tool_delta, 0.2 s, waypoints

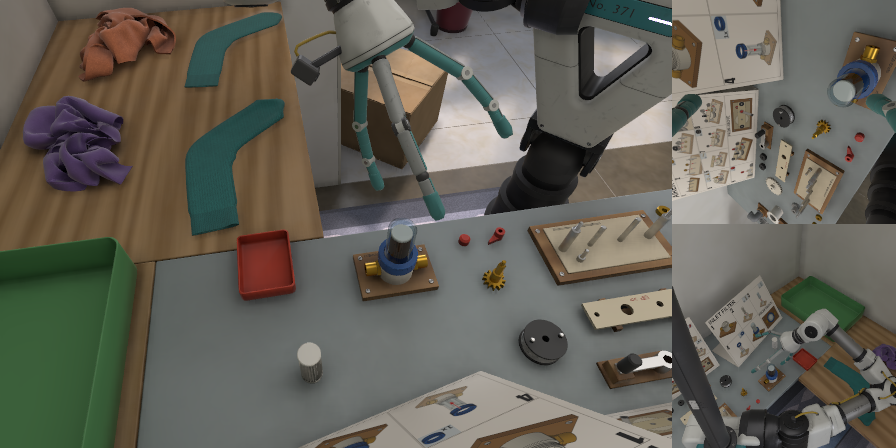R 114 360 349, 47 76 -44, 20 39 90, 175, tips 0 -96 200, 83 48 200, -83 48 200. Camera 593, -1 80 61, 100 1 0

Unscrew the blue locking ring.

R515507500495504543500
